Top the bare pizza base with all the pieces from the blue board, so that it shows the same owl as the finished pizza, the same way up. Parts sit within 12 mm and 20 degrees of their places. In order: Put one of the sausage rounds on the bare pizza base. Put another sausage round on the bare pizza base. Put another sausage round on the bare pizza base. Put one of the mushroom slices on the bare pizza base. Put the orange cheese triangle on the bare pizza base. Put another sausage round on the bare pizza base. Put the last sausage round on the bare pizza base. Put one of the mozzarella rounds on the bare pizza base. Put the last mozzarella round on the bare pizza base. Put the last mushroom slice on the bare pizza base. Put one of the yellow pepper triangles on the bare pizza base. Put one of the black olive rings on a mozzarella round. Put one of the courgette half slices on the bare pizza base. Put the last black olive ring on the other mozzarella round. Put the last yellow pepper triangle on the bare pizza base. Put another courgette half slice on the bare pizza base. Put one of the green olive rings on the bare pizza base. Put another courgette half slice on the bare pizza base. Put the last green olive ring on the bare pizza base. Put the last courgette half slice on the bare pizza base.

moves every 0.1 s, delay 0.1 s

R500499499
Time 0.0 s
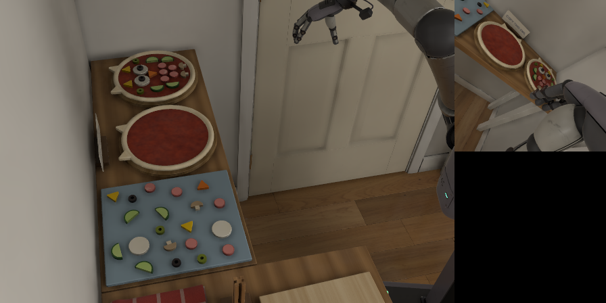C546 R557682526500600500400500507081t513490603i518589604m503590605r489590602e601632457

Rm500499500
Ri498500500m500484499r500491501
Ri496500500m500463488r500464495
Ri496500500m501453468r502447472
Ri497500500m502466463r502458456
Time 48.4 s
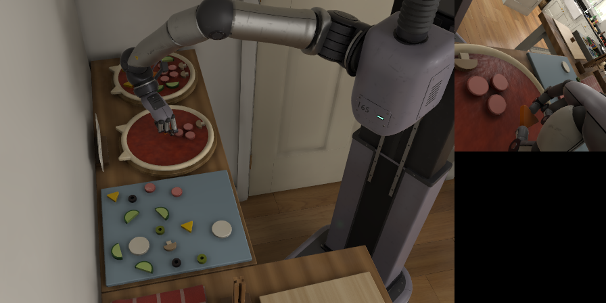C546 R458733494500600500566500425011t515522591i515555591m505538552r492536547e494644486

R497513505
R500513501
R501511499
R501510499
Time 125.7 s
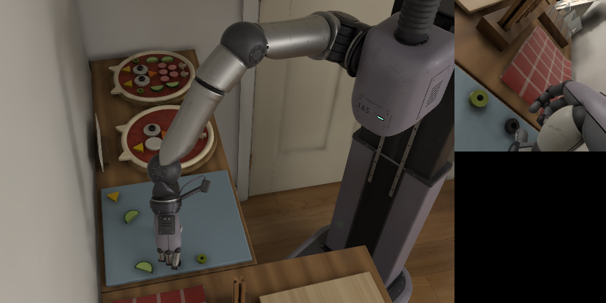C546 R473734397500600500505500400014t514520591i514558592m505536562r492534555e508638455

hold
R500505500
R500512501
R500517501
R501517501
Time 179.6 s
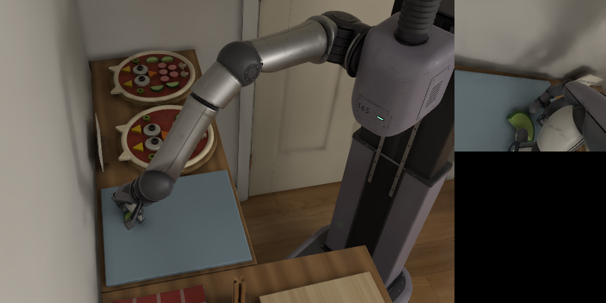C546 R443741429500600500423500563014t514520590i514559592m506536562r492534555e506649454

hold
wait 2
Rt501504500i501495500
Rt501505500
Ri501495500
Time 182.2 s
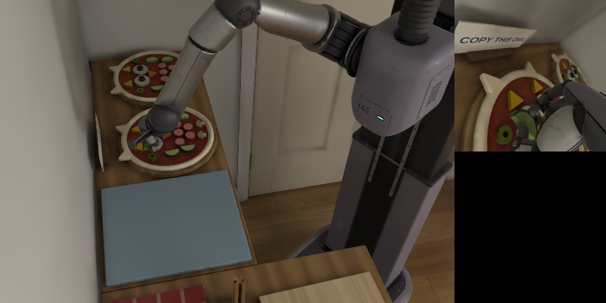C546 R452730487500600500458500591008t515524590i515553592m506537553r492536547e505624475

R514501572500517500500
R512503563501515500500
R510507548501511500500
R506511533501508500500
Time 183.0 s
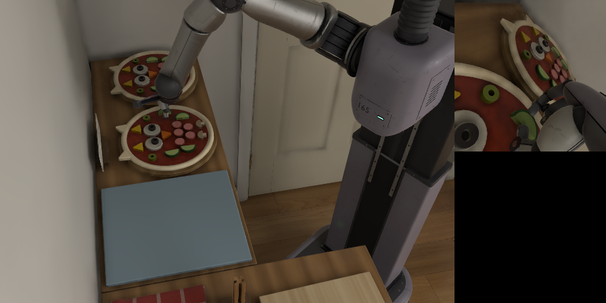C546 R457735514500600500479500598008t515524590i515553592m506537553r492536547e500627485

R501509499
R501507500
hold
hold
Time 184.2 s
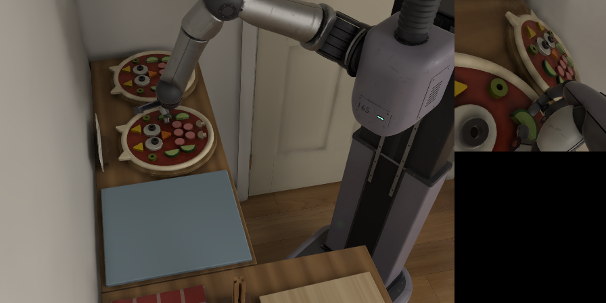C546 R457739514500600500479500598008t515524590i515553592m506537553r492536547e499630485

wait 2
Rt500502499i501497499
Rt500501500i500499500
Rt500498500i500501500
Rt500497500i500503500
Rt499495501i499504500
Rt499493501i499508500m500500502r500499502
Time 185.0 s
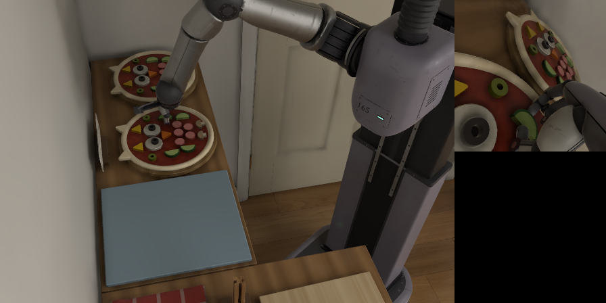C546 R457739513500600500479500598013t515521591i515556592m506537553r492536547e499630485

Rt499496500i499507499m500500505r500499504
Ri499506499m500499506r500498505
Ri500502499m500499506r500499505
Ri500499500m500500504r500500504
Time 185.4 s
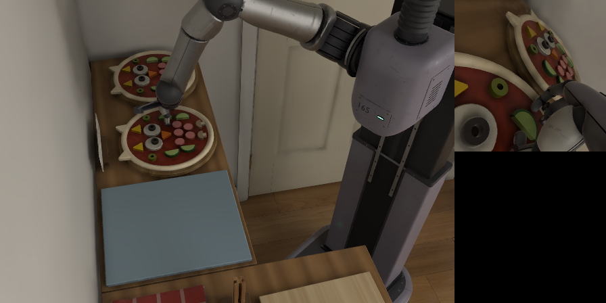C546 R457739513500600500479500598020t514517591i514563591m506537558r492534552e499630485

R501498500
R501496500m500500502
R501492500r500500501
R501488500
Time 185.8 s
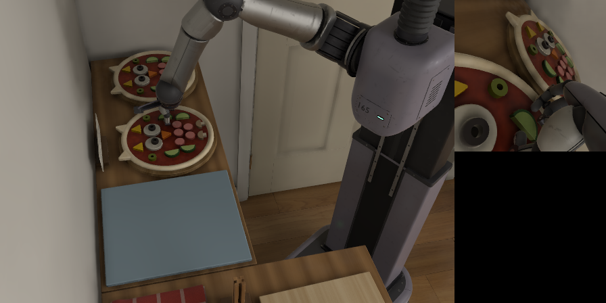C546 R457738514500600500479500598019t514517591i514561591m506536562r492534555e500629485

R502480499e507485501
R502472498e511479503
R505461494e517470504
R509451488e525462505
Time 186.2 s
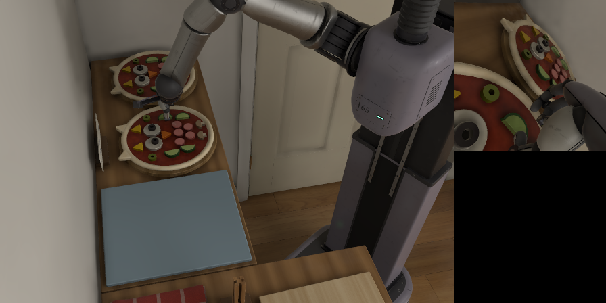C546 R457730513500600500479500598019t514517591i514561591m506536563r492534555e503623486

R515444480e532457503
R521442471e538456500
R525446465e539460498
R526452463e538467496
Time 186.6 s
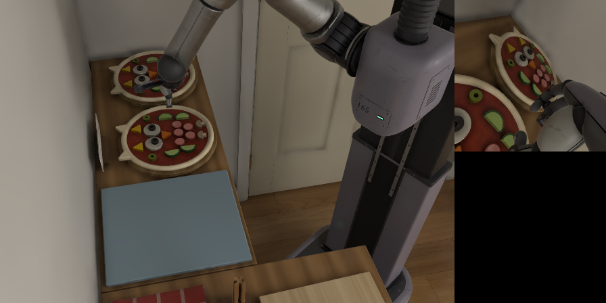C546 R462714506499600500479500598019t514517591i514561591m506536563r492534555e515608486

R523462466e532475496
R519473473
R513483482
hold
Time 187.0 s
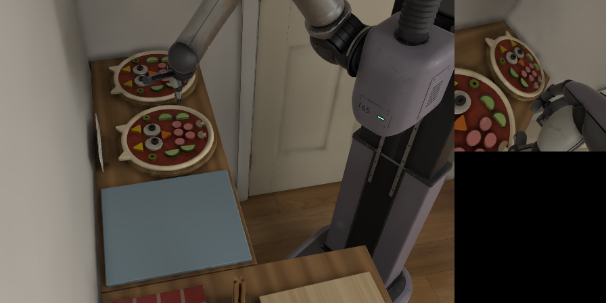C546 R470701495499600500479500598019t514517591i514561591m506536563r492534555e524601485

hold
R501499498
hold
hold
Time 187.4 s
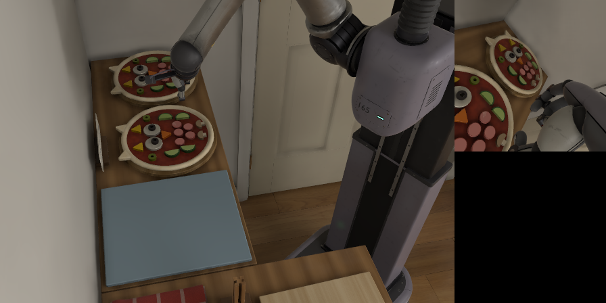C546 R470700494500600500479500598019t514517591i514561591m506536563r492534555e525601485

hold
hold
hold
hold
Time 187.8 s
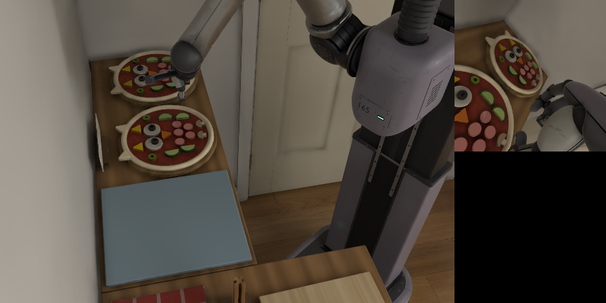C546 R470700494500600500479500598019t514517591i514561591m506536563r492534555e525601485

hold
hold
hold
hold
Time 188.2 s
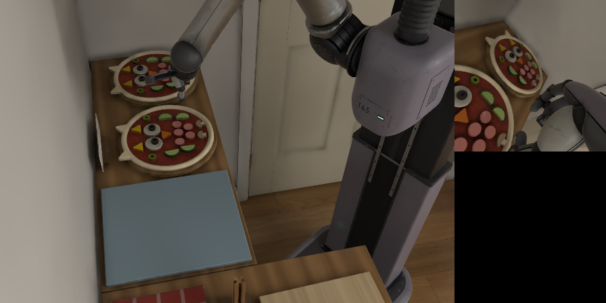C546 R470700494500600500479500598019t514517591i514561591m506536563r492534555e525601485

done
